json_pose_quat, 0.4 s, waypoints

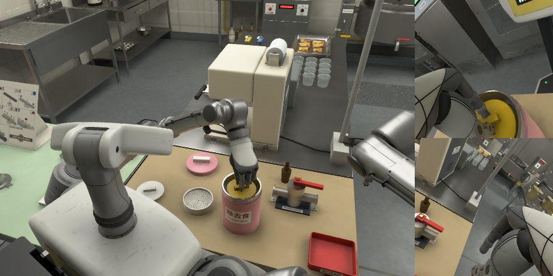R 564 -329 301, 0 0 -100, 98 18 1, 11, tips 15 32 135, 16 70 136, 7 47 80, -11 44 71. L 470 -16 171, -1 -3 -100, 59 81 -3, 1, tips 16 -37 134, 18 -60 136, 7 -48 68, -11 -47 60. Base. Camera -130 -356 854, 64 49 -59, 59 -81 -4
{"right": {"position": [0.564, -0.329, 0.301], "rotation": [0.001, 0.642, 0.767, 0.003], "gripper": 0.011, "thumb": [0.015, 0.032, 0.135], "index": [0.016, 0.070, 0.136], "middle": [0.007, 0.047, 0.080], "ring": [-0.011, 0.044, 0.071]}, "left": {"position": [0.470, -0.016, 0.171], "rotation": [0.002, -0.308, -0.951, 0.015], "gripper": 0.001, "thumb": [0.016, -0.037, 0.134], "index": [0.018, -0.060, 0.136], "middle": [0.007, -0.048, 0.068], "ring": [-0.011, -0.047, 0.060]}, "base": [0.000, 0.000, 0.000]}

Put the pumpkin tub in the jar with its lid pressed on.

{"right": {"thumb": [0.015, 0.031, 0.134], "index": [0.016, 0.070, 0.135]}, "left": {"position": [0.470, -0.015, 0.134], "rotation": [0.001, -0.308, -0.951, 0.014], "gripper": 0.000, "thumb": [0.021, -0.073, 0.117], "index": [0.025, -0.025, 0.116], "ring": [-0.011, -0.046, 0.060]}}
